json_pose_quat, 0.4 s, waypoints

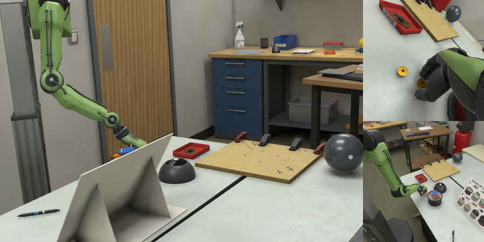R 353 -336 754, 0 0 -100, 94 -35 0, 37, tips 15 21 124, 23 73 125, 6 73 125, -10 40 66. Base. Camera 133 -2298 1446, 20 95 -25, 97 -22 -5
{"arm": {"position": [0.353, -0.336, 0.754], "rotation": [0.001, 0.821, 0.571, 0.000], "gripper": 0.037, "thumb": [0.015, 0.021, 0.124], "index": [0.023, 0.073, 0.125], "middle": [0.006, 0.073, 0.125], "ring": [-0.010, 0.040, 0.066]}, "base": [0.000, 0.000, 0.000]}

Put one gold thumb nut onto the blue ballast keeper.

{"arm": {"position": [0.353, -0.337, 0.754], "gripper": 0.020, "thumb": [0.016, 0.034, 0.122], "index": [0.023, 0.067, 0.124], "middle": [0.006, 0.067, 0.124], "ring": [-0.010, 0.040, 0.063]}}
